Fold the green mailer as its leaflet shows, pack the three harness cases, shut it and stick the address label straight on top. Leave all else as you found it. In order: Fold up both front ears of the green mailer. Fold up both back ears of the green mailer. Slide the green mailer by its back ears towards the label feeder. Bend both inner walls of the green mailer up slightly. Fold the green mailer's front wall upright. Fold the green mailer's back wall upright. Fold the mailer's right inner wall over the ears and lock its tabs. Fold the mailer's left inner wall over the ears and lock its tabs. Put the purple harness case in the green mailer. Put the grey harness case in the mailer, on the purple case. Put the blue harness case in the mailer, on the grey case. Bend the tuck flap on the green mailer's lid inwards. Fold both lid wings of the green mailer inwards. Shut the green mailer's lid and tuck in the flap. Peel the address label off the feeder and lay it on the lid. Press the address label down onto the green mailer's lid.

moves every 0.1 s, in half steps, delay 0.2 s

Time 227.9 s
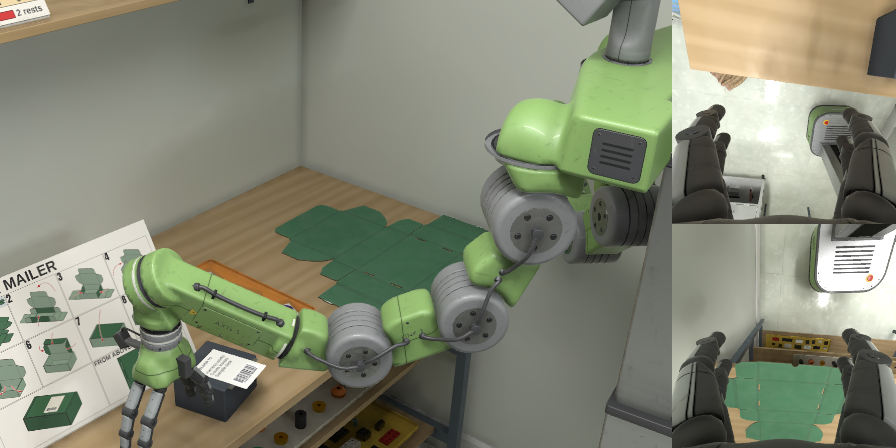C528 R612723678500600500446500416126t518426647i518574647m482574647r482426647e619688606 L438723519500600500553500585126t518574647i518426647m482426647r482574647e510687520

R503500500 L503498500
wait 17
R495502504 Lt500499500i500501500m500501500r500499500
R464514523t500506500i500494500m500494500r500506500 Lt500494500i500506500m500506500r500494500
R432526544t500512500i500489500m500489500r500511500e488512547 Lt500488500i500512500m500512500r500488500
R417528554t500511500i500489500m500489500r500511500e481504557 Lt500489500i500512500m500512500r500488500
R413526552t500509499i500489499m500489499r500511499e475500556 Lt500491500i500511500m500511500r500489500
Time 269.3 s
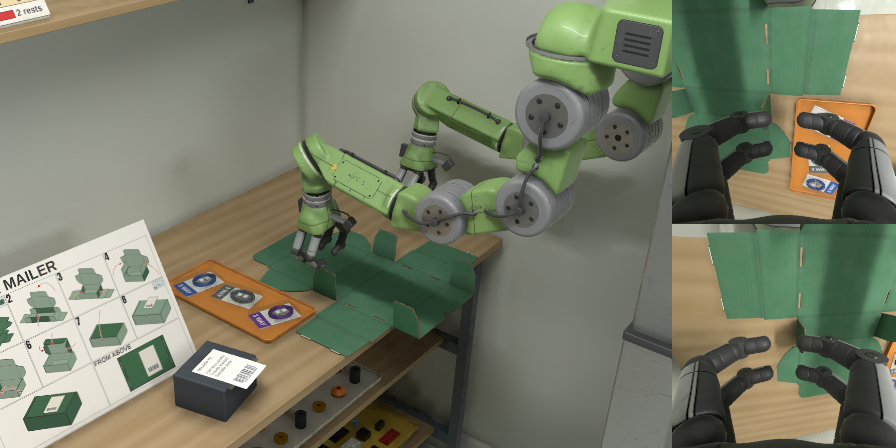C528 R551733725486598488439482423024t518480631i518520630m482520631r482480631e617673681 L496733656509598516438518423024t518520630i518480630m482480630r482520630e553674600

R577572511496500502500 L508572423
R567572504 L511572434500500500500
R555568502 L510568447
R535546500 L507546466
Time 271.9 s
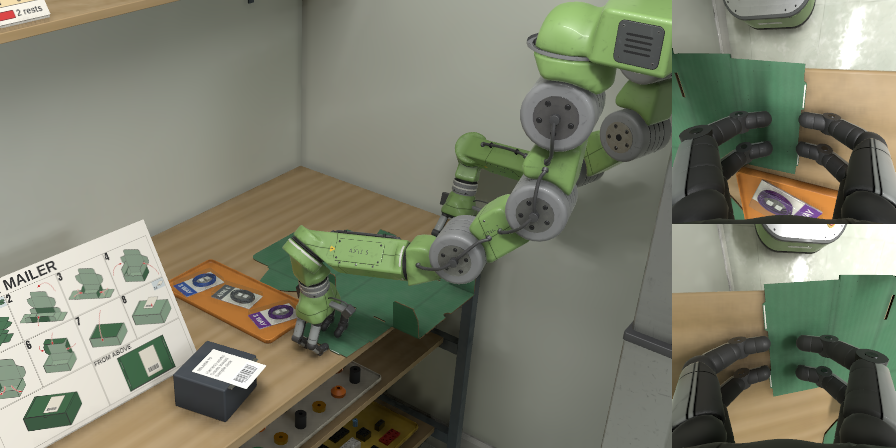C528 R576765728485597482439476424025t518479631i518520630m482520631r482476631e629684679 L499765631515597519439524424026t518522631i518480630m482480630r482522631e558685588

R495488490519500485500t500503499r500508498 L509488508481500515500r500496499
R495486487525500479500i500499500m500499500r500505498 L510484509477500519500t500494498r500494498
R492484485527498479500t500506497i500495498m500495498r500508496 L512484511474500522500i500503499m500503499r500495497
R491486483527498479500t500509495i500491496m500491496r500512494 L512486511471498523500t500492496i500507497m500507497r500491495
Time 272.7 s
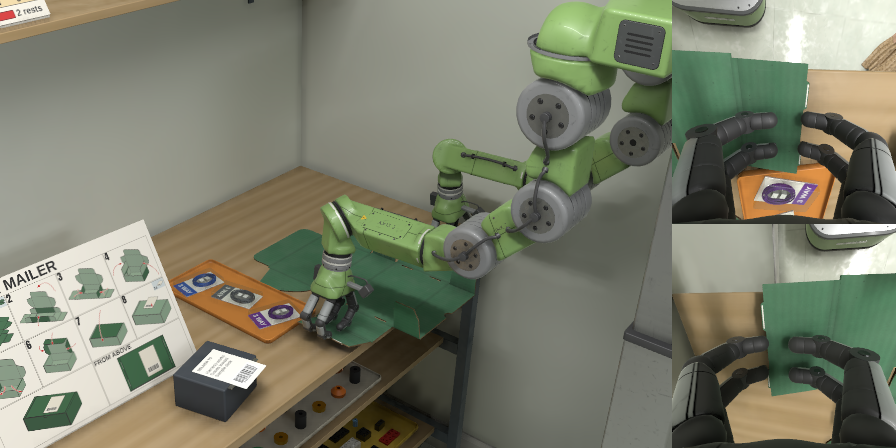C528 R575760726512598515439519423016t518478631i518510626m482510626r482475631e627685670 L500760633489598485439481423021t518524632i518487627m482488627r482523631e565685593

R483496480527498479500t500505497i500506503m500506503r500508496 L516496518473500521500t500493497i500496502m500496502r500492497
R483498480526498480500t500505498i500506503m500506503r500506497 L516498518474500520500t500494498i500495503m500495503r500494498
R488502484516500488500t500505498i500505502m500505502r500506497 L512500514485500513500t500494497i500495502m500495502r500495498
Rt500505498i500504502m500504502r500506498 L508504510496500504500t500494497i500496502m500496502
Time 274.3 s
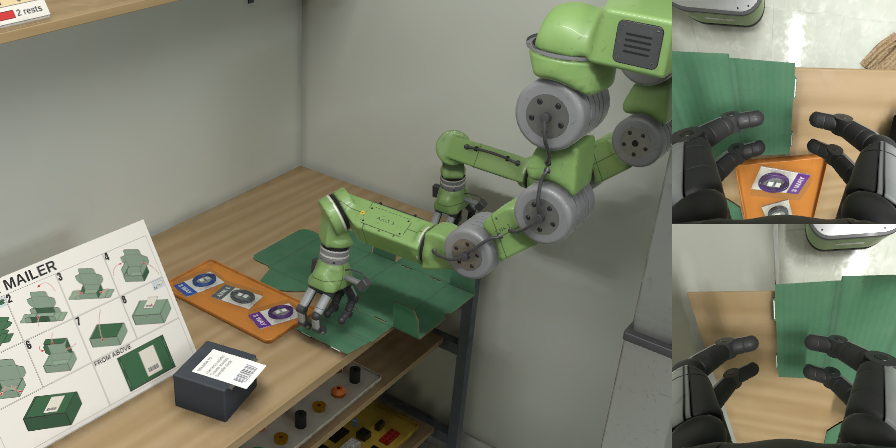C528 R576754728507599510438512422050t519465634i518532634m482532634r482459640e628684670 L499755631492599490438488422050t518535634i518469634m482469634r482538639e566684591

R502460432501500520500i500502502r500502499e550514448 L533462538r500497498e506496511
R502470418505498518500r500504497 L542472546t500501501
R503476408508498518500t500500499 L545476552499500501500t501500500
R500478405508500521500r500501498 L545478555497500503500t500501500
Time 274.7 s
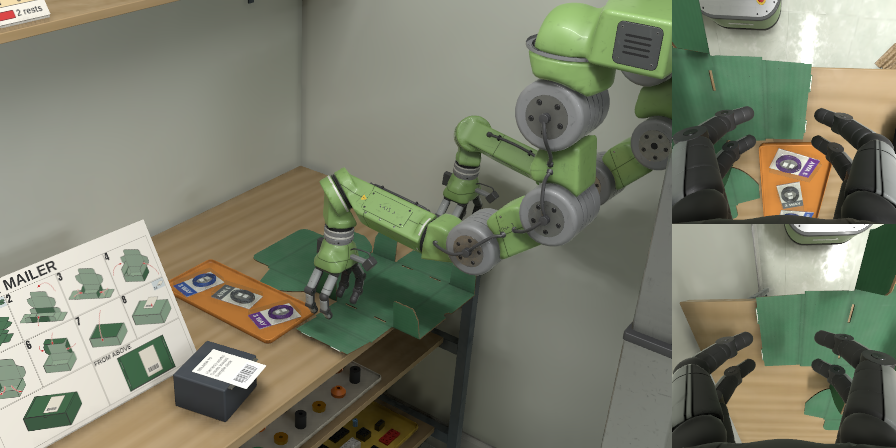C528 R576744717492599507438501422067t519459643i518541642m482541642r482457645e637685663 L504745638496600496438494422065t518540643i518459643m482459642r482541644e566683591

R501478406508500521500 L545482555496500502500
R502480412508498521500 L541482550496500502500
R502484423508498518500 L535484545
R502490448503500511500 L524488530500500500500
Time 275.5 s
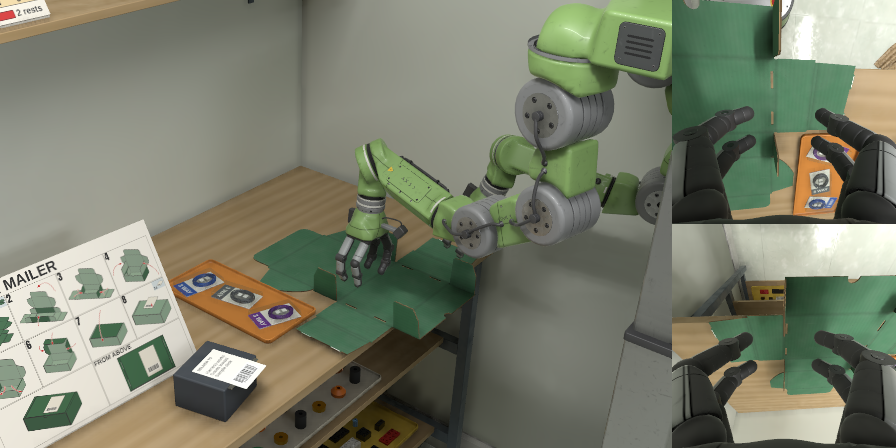C528 R576737687470594517439495421066t519459642i518541642m482541643r482459642e664685645 L518739656494599492438490422066t518541643i518459643m482459642r482541643e569679599

hold
hold
hold
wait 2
R499510543491500492500t500504495i500494492m500495492r500506492 L482506475504500496500t500495495i500505493m500506493r500494493
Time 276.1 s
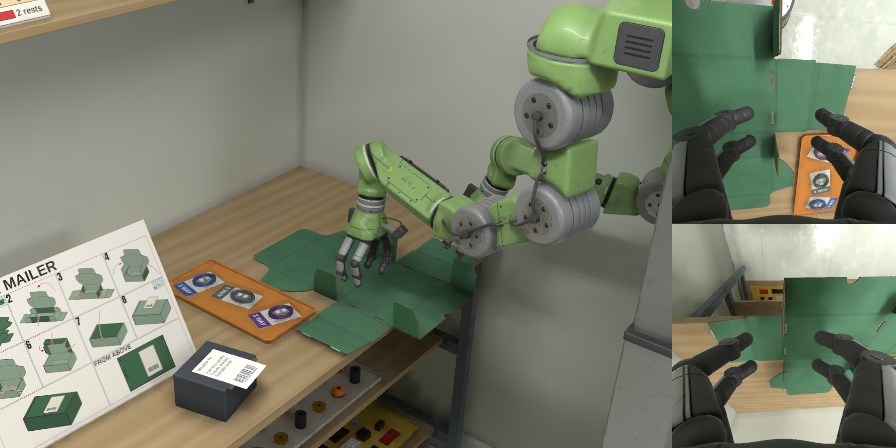C528 R576737687470594517439495421066t519459642i518541642m482541643r482459642e665684645 L518739655494599492438490422066t518541643i518459643m482459642r482541643e569679599

R497518584485500484500t500510490i500489488m500489488r500511488 L462514449508500494500t500490489i500511488m500512488r500489488
R495518598483500480500t500512490i500489490m500489490r500511490 L455518440510500492500t500489489i500511489m500512489r500489489
R496520596483500480500t500508493i500490495m500489495r500510495 L455518440510500492500t500492493i500510494m500510494r500490494
R497520595484502482500t500504497i500491498m500491498r500509498 L455516443511500494500i500509498m500509498r500491498
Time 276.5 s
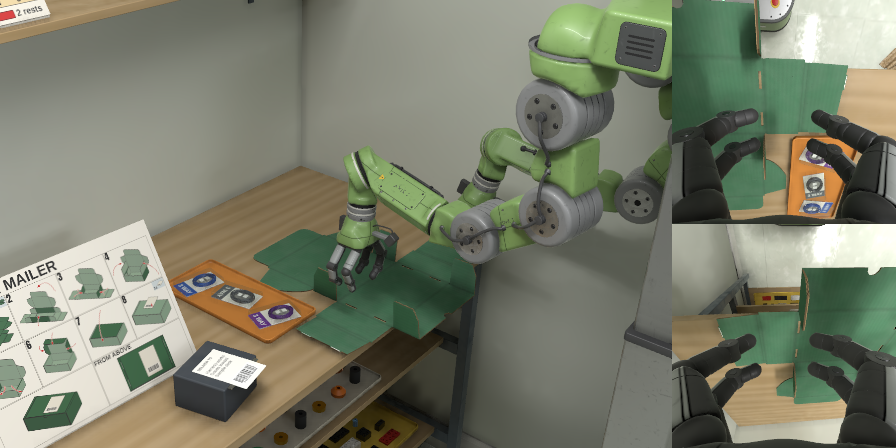C528 R575740699477597510439494421050t519466635i518532634m482532634r482468634e655685648 L513741649497600496438495422050t518534635i518468634m482468634r482532634e568680596

R500522592484502482500t500502499i500494499m500494499r500506499 L459518444511500491500t500497499i500506500m500505500r500494500
R507530582483500489500t500503500i500495500m500494500r500506500 L464528448512500490500t500496500i500505500m500505500r500494500
R510540566481500497500t500506500i500496500 L467538453516500488500t500495500i500504500m500504500
R513550545482500505500t500504499i500497499m500497499r500503499 L476550464518500486500t500496500i500501500m500501500r500499500
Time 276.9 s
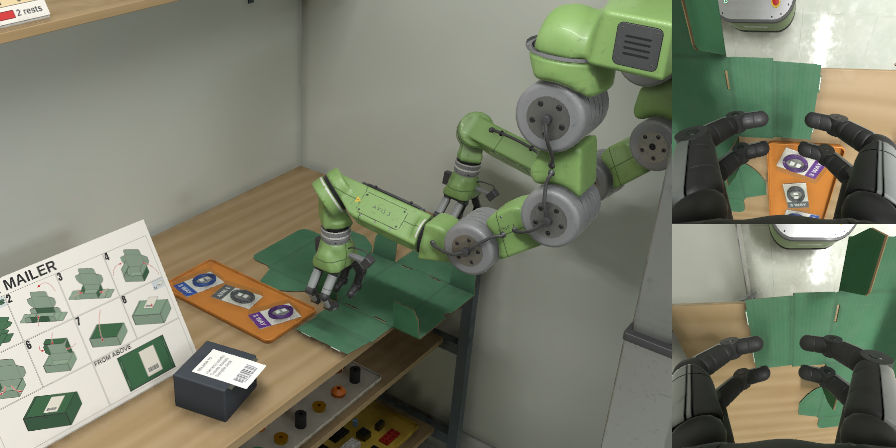C528 R575745719490599496438491422035t519472631i518523631m482523631r482477631e637684664 L503745637505600505438507422034t518527631i518477631m482477631r482523631e565682591

R514556529485500511500t500510496i500487494m500488494r500512494 L483558474516500488500t500494498i500507497m500507497r500493497
R510560512491500510500t500503500i500499500m500500499r500501500 L491560483511500494500t500499500i500501500m500501500r500499500
R506556503t500504499i500493498m500493498r500507498 L498554493507500498500t500499499i500504499m500503499r500496499
R503540497500502503500t500498502i500506503m500506503r500494503 L501538499503500500500t500499501i500498501m500498501r500502501
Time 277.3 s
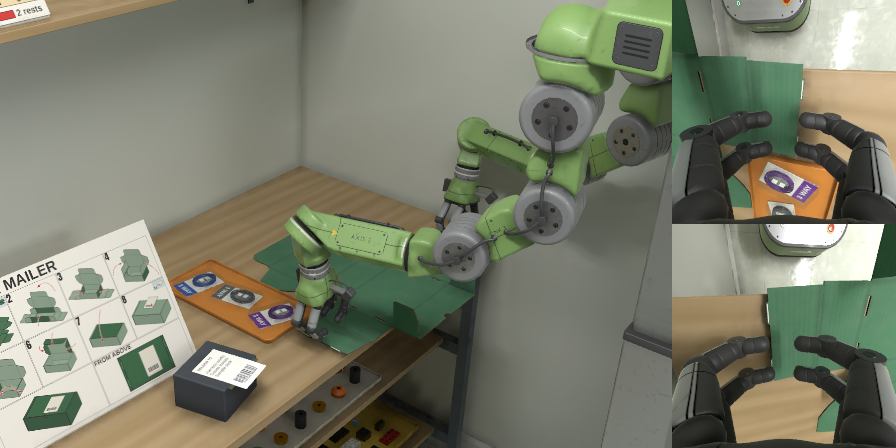C528 R577757728487597482439477424018t519481629i518515628m482515628r482485628e631683677 L498757630515597517439522424023t518521630i518482630m482482629r482518630e559683588

R500520494t500499501m500504502 L503520503m500498501
R495508490 L507508507
R492502488 L510500509
R494498489 L510496509r500501500
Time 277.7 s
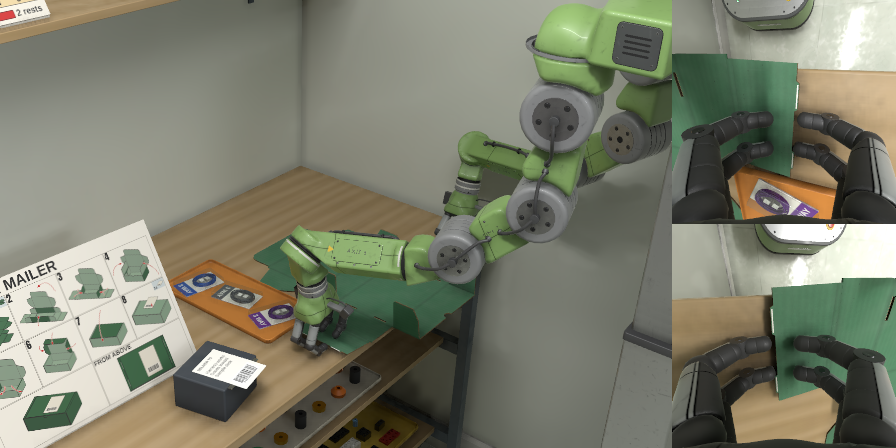C528 R577765728485597481439475425022t519480630i518519630m482518630r482481630e630684679 L498765630515597519439524424023t518520631i518481630m482481630r482519630e557685588

R495496490501500499500 L507496507499500501500
R497490489511500491500 L509490505489500509500t500498499
R495484487522500482500t500503499r500503499 L509484508478500518500r500497499
R492482488529500477500r500504499 L512482511473500521500r500496499
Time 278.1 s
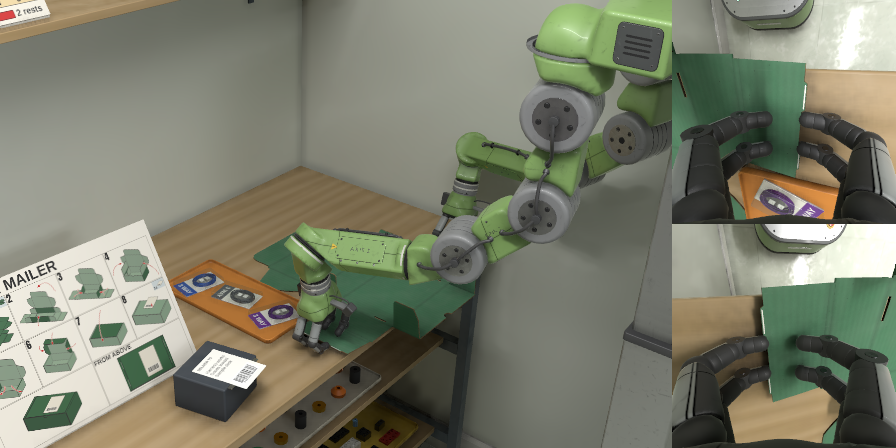C528 R576764727486598483438478424026t519478631i518520630m482519630r482477631e630684678 L499764632514598517439522424025t518522632i518481630m482480631r482522631e558685588

R492484485529500477500t500504499r500505499 L513482512471500523500t500496498
R491486483527500476500t500505498 L513486512471500523500t500495498r500495499
R488488484527500476500t500504498i500499500m500499500r500504498 L515488513471500523500t500496498i500503499m500503499r500495498
R489490482529500477500t500506497i500495498m500495498r500507497 L515490513471500523500t500494497i500506497m500507497r500492496
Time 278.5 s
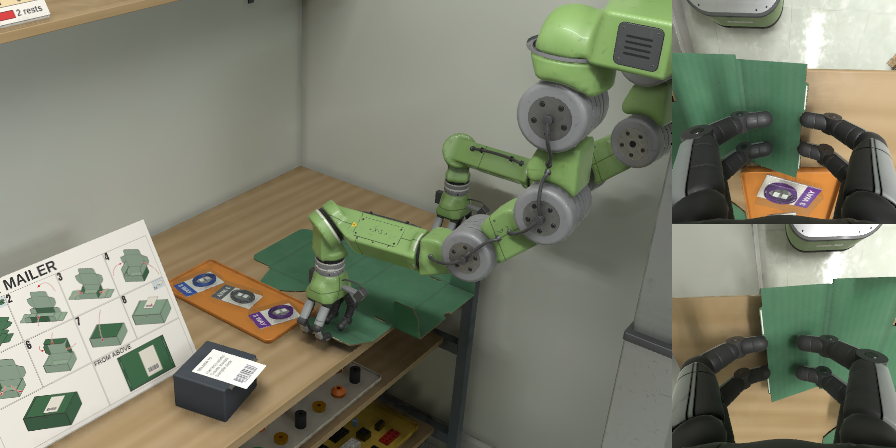C528 R575760726503600503437504422027t519477632i518520630m482519630r482477632e629685672 L500760633497600497437495422026t518523631i518481630m482480631r482523631e564685590

R489490482527500479500t500508496i500491496m500492496r500511495 L515490513473500521500t500491496i500510495m500510495r500488494
R489490482522500482500t500511496i500489495m500489495r500514494 L516490515478500518500r500488495
R488492481516500485500t500509497i500493497m500493497 L516492515482500514500t500493498i500504499m500504499r500490497
R488494481511500491500t500506498i500498500m500498500r500509497 L515494516489500509500t500497500i500498502m500498502r500495500
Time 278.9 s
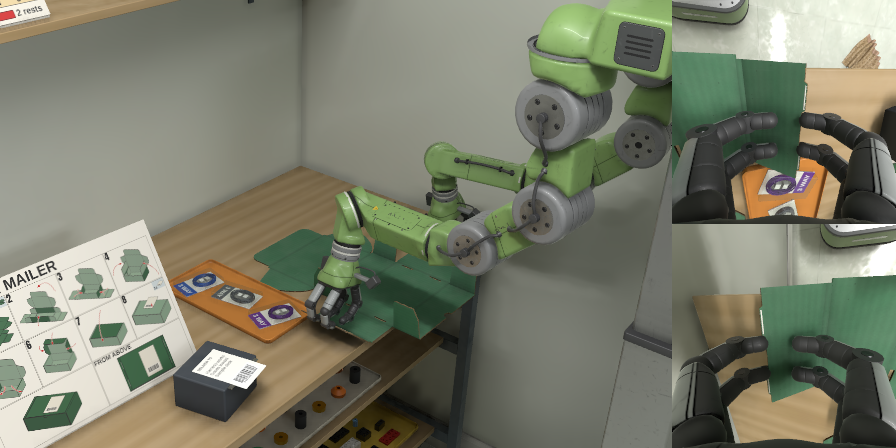C528 R574757724519595524440531426020t519478630i518514628m482514628r482478630e626684668 L502756634481595476440469426017t518521630i518488627m482487627r482521629e567685595

R488496481507500495500t500502500i500505503m500505503r500503500 L515496516492500506500i500496503m500496503r500498500
R488498481503500497500 L515498513t500499500i500495502m500495502r500499500
R491500483500500497500t500500501i500505502m500505502r500501500 L513498512t500499500i500496502m500496502
R492502488t500501500i500504501m500504501r500502500 Li500496501m500496501r500499500
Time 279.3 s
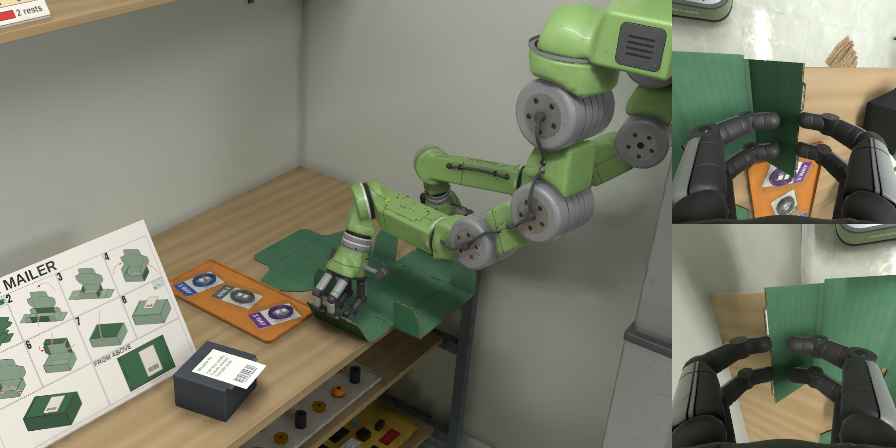C528 R572754722525592532442540429015t519480629i518512628m482512628r482481629e623684666 L504753637474591469443459429017t518521630i518487628m482487628r482521630e568684598

Rr500502500 L507502504t500499500i500497501
Rt500502500i500503501m500503501r500502500 Lr500499500
Rt500502500r500502500 Li500498501
R503506497t500501500r500501500 L501506499r500499500
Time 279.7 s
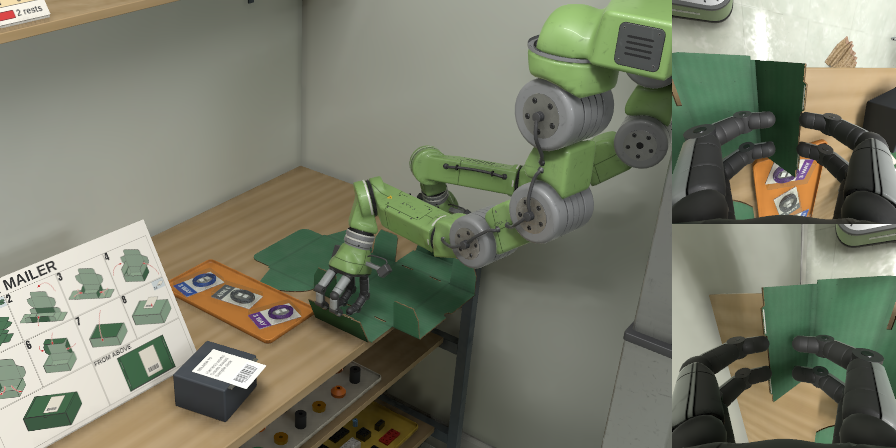C528 R571753720526591532442541429022t519478631i518516629m482516629r482478630e622683666 L505753638474591468443459429023t518522631i518483629m482483630r482522631e569684599

R507508504497500503500i500499500m500499500 L497508492503498497500t500499500i500501500r500499500
R513512512493500505500t500500499r500501500 L491512483507498495500t500500499i500501499r500499500
R516516515489500509500t500499499i500500499m500500499r500500499 L488514481511500491500t500501500i500499499m500499500r500501500
R516516518486500512500i500502500m500502500r500499500 L486514479514500488500t500502500i500498500m500498500r500502500
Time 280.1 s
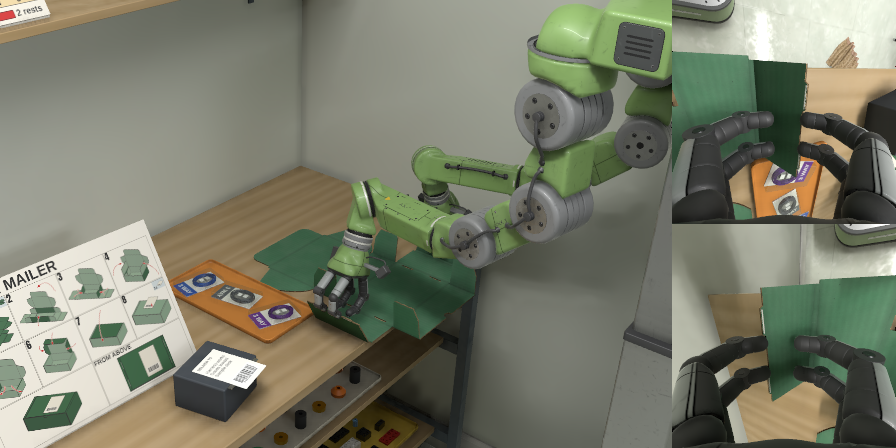C528 R572754721525592530442539429024t519477631i518517630m482517630r482477631e623684666 L504754637475592469442461428025t518523631i518482630m482482630r482523631e568684598

R518512519484500515500t500498500i500503500m500503500r500498500 L485510478518500486500t500502500i500496500m500497500r500502500
R521504519480500517500t500495500i500508500m500508500r500495500 L483504477522500485500t500505499i500493500m500492500r500505499
R519480518477500519500t500491501i500513501m500513501r500489504 L486482477523500483500t500509500i500487501m500487501r500510504
R516456509478500521500t500489506i500517509m500517509r500485512 L491458483522500482500t500510505i500483509m500483509r500515511
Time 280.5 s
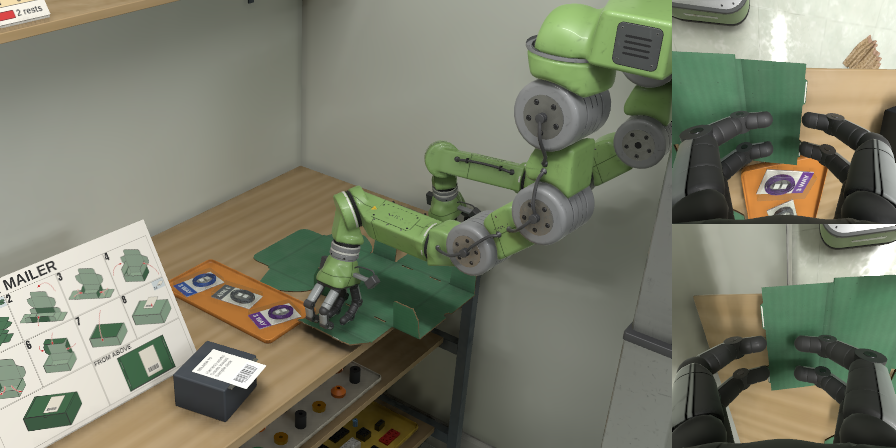C528 R575757725516597519439525425028t519475630i518519630m482519629r482476631e626684668 L500757633485597481439475425029t518525631i518480630m482480630r482525631e567685594

R512446481484498521500t500488511i500514512m500514512r500488513 L504444504516500485500t500511512i500486512m500486512r500511513
R505444453494498522500t500491511i500511511m500511511r500492508 L524446524511500491500t500507510i500489510m500490510r500508508
R502456423502498521500t500496506r500498501 L539458543503500497500i500495505m500495505r500502502
R501468401507500522500t500498502m500503502r500500499e572514427 L548470557497500500500i500498502
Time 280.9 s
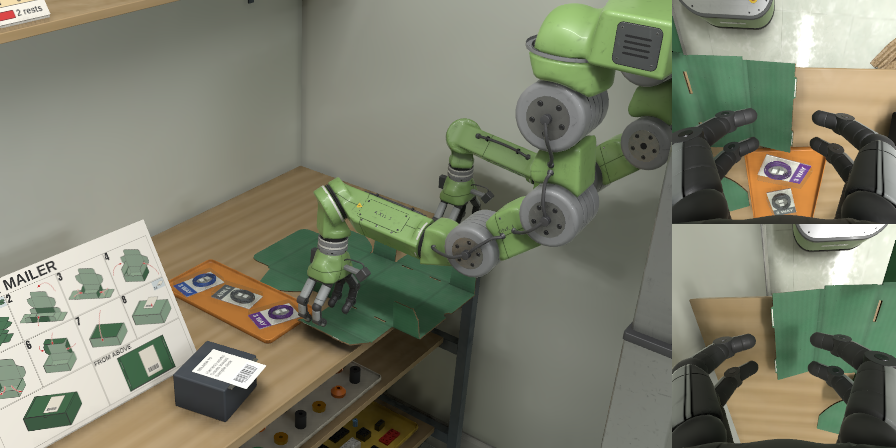C528 R577748724500600506437505422060t519461639i518537639m482537639r482460643e632683668 L500748633496600495437493422060t518538639i518462639m482462640r482540642e566683590

R501476392510500522500t500498501i500501500e580514427 L552478561496500502500t500501501
R501478392510498522500t500500499 L551480563497500503500t500500499
R500480400508498524500t500501499 L549482559497500503500t500501500
R500484411508500521500 L543484550496500502500
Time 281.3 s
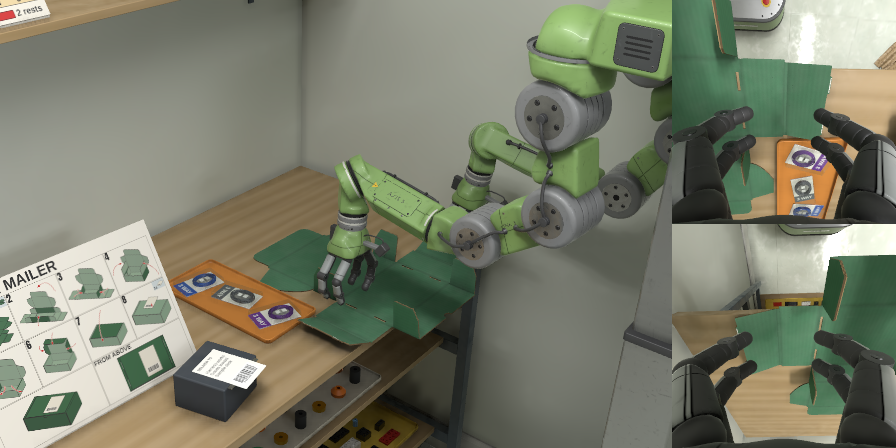C528 R576741703483598512438499422067t519458643i518541643m482541643r482459642e648685653 L511742645495600494437492422065t518540643i518459642m482459643r482541643e568681594

R501490439505500513500 L528490534
R501494469502498507500 L514494518500500500500
R499498489
hold
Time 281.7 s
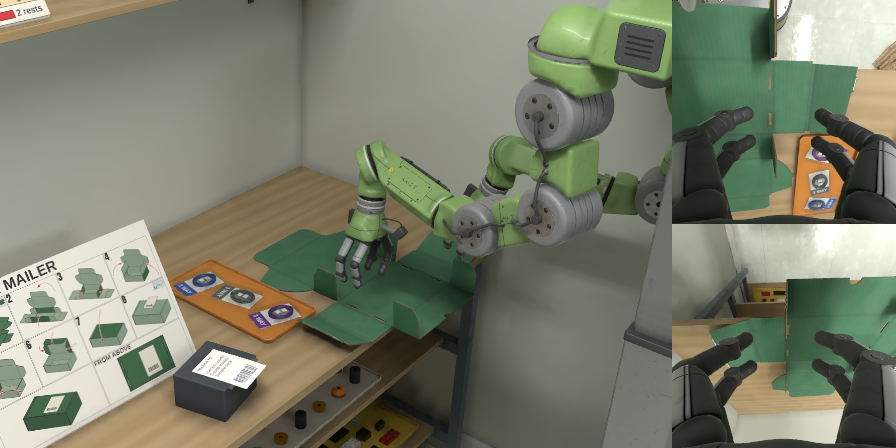C528 R576737687471594517438496421066t519459642i518541642m482541643r482459642e664684645 L518739655493599491438489423066t518541643i518459642m482459643r482541643e569678599

hold
hold
hold
hold
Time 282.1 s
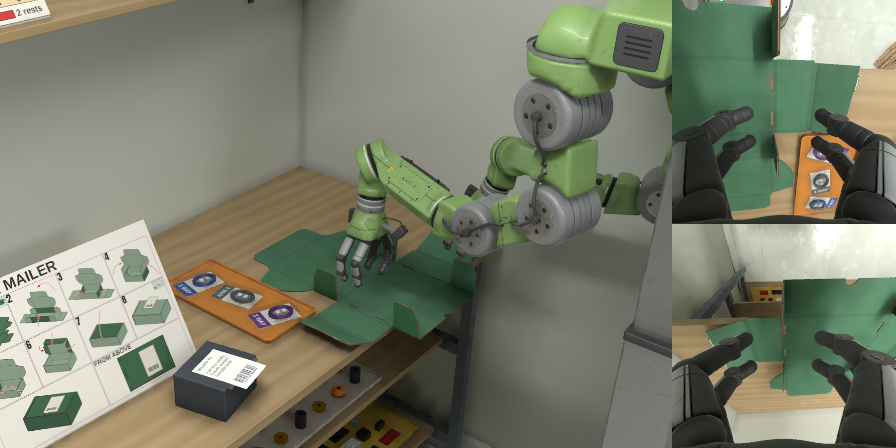C528 R576737686470594517439495421066t519459642i518541642m482541643r482459642e665684645 L518739655494599492438489423066t518541643i518459642m482459643r482541643e569678599

Rt500498501i500502501m500502501r500498501
Rt500490504i500509504m500509504r500490504
Rt500479505i500521505m500521505r500479505
Rt500473503i500523504m500527503r500474504
Rt500481501i500523500m500523500r500477500
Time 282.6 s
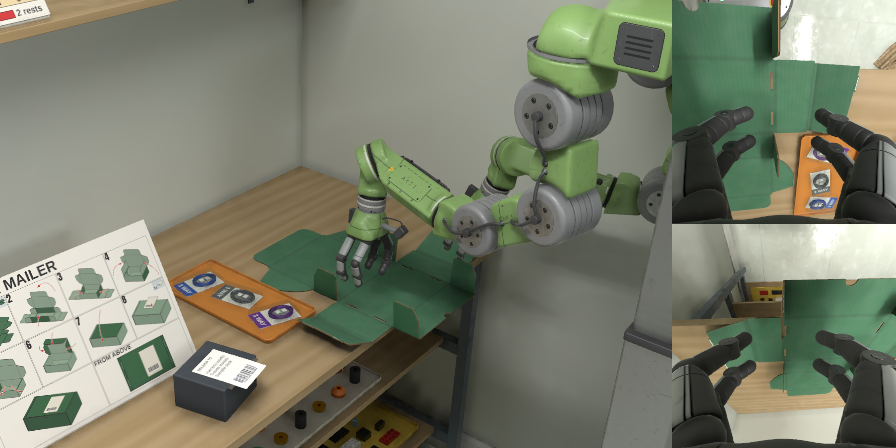C528 R576737686470594517439495421072t519456644i518544644m482544644r482456644e665684645 L519739655493599492438489423066t518541643i518459642m482459643r482541643e569678599

Rr500487499
Rt500495499i500507499
hold
hold
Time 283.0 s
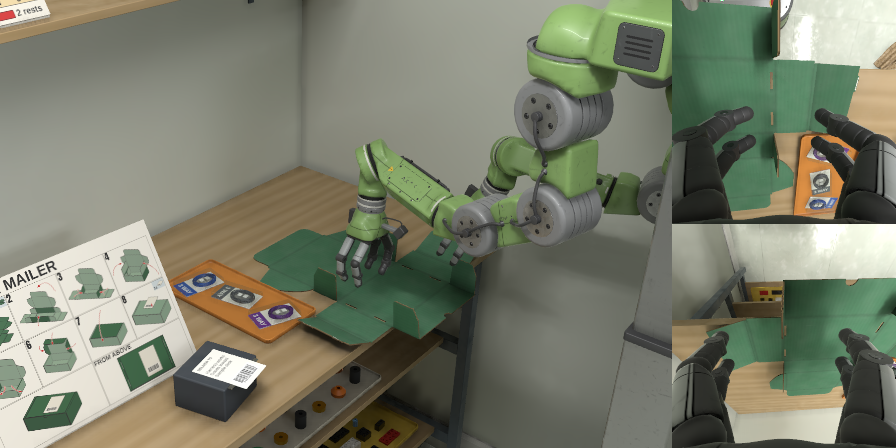C528 R576737686470594517439495421126t519430647i518572647m482573647r482428647e665684645 L518739655494599492438489423066t518541643i518459642m482459643r482541643e569678599

Rt500507501i500497500m500497500r500503500
Rt500518505i500487504m500487504r500513504
Rt500528506i500479505m500479505r500521505
Rt500525504i500479504m500479504r500521504
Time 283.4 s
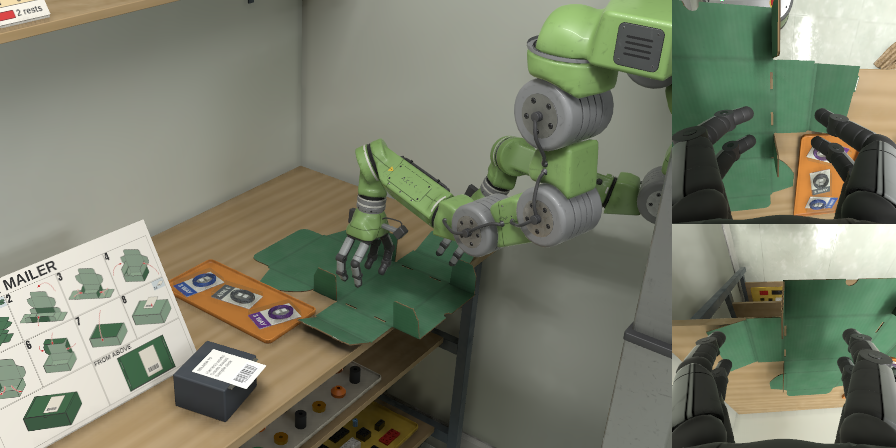C528 R576737686470594517439495421126t519428647i518573647m482573647r482427647e665684645 L518739655494599492438489423066t518541643i518459642m482459643r482541643e569678599

Rt500517501i500479503m500479503r500521503
Rt500511499i500481501m500481501r500518501
Rt500509498i500485500m500484500r500515500
Rt500509498i500489499m500489499r500511499
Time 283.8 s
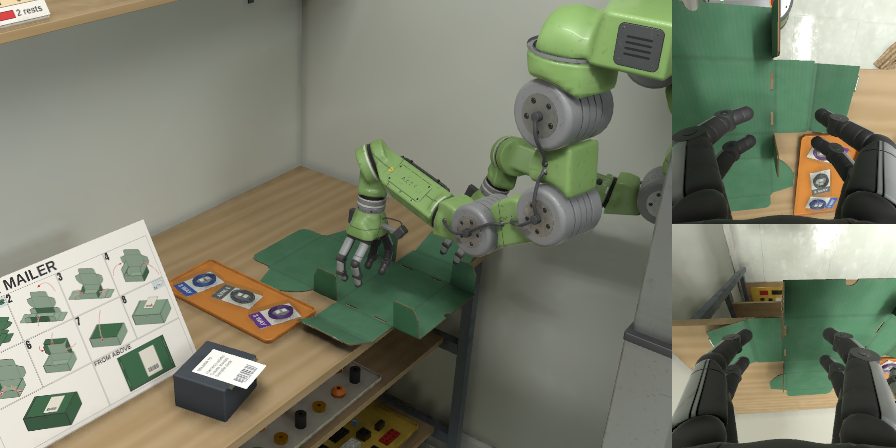C528 R576737686470594517439495421077t519458652i518550652m482550651r482450652e665684645 L518739655493599492438489423066t518541643i518459642m482459643r482541643e569678599

Rt500511496i500492498m500492498r500508498
Rt500509496i500493498m500494498r500507498
Ri500494498m500494498r500506498
Ri500494497m500494497r500506497
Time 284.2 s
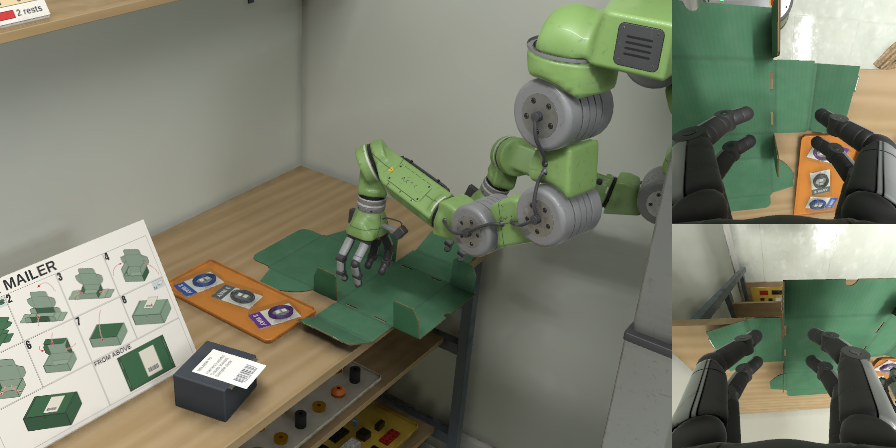C528 R576737686470594517439495421049t519470650i518534651m482534651r482466651e665684645 L518739655494599492438489423066t518541643i518459642m482459643r482541643e569678599

Ri500495497m500494497r500506497
Ri500496498 Lt500505502i500495502m500496502r500505502
Ri500498499 Lt500516505i500485505m500485505r500515505
Lt500526505i500475505m500477505r500526505
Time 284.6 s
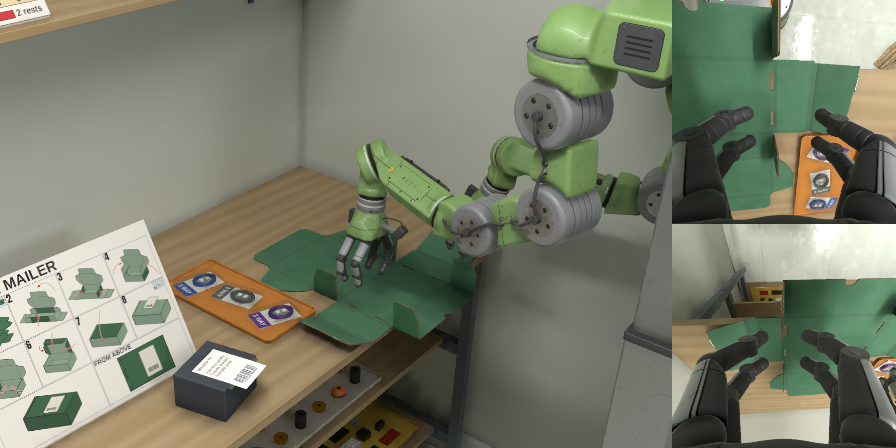C528 R576737686470594517439495421035t519475647i518526648m482526648r482474648e665684645 L518739655494599492438489423066t518541643i518459642m482459643r482541643e569678599

Lt500526502i500474502m500476503r500526502
Li500482499m500481499r500518499
Lt500509499
Lt500503499m500496499
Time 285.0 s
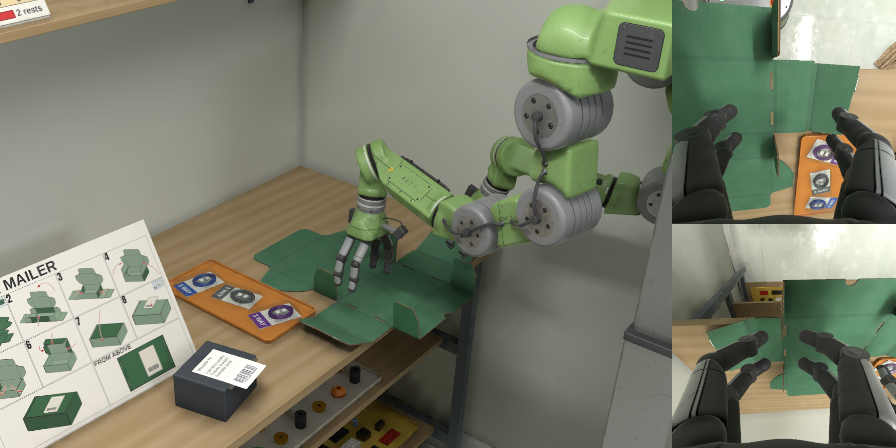C528 R576737686470594517439495421033t519475647i518525647m482524647r482475647e665684645 L518739655494599492438489423116t518566648i518435648m482436648r482566648e569678599

Lt500500499i500499500
Lt500494500i500503500m500502500r500498500
Lt500492501i500510502m500509502r500490502
Lt500471506i500521505m500521505r500479505
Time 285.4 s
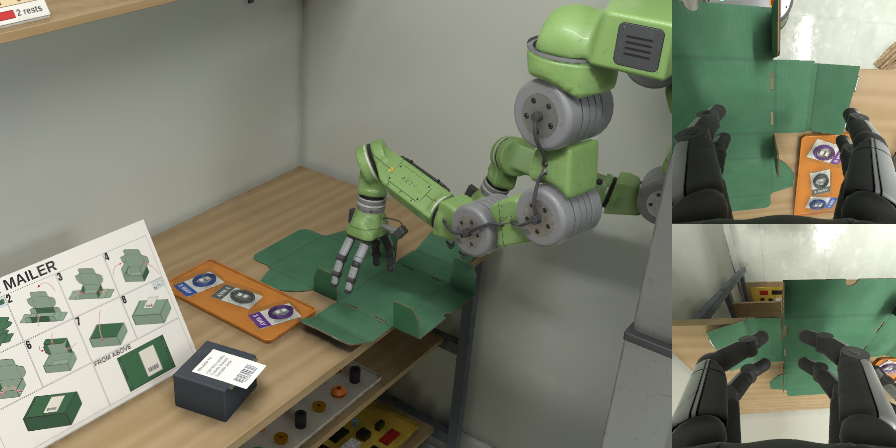C528 R576737686470594517439495421033t519475647i518525647m482524647r482475647e665684645 L518739655493599492438489423126t518574647i518426646m482426647r482574647e569678599

Lt500467506i500521505m500521505r500479505
Lt500471503i500521503m500520503r500479503
Lt500482500i500515501m500514501r500479502
Lt500489498i500510499m500510499r500479500
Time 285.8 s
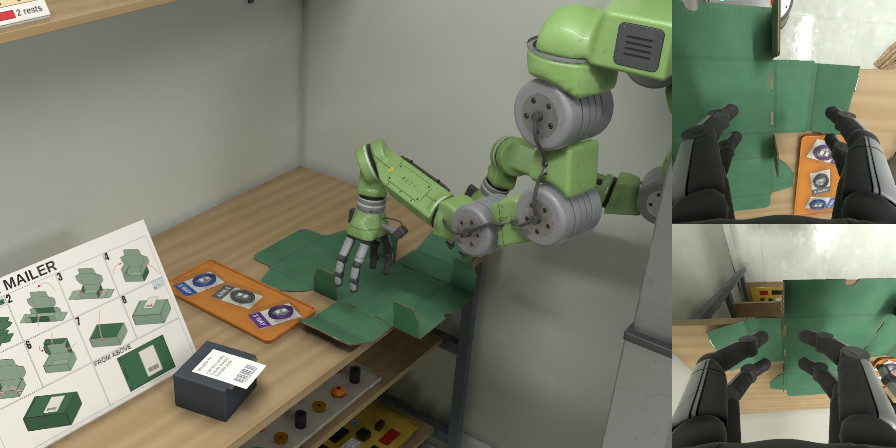C528 R576737686470594517439495421033t519475647i518525647m482524647r482475647e665684645 L518739655494599492438489423089t518548652i518443651m482443651r482557651e569678599

Lt500490497i500508499m500508499r500482499
Lt500490495i500507498m500507498r500487498
Lt500491496i500507498m500507498r500491497
Li500506498m500507498r500493497
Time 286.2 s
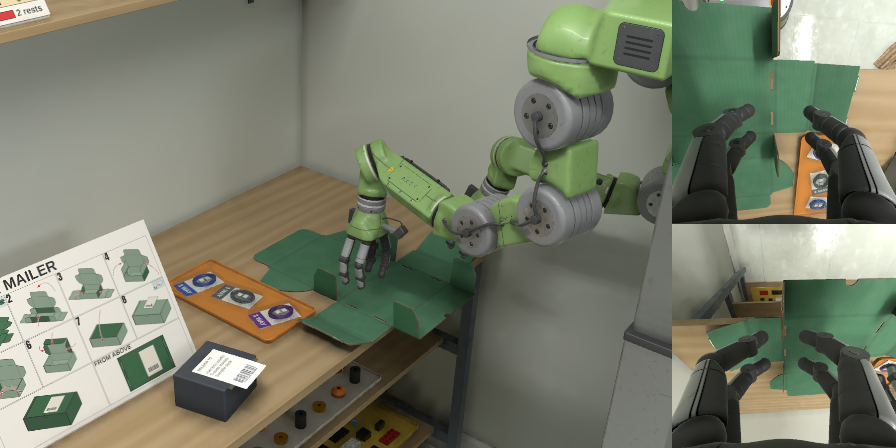C528 R576737686470594517439495421033t519475647i518525647m482524647r482475647e665684645 L518739655494599492438489423053t518528651i518459651m482458651r482533652e569678599

Li500506498m500507498r500494497
Li500505498m500506498r500496498
R501500499 L501502499m500504498
R500508497 L501520499
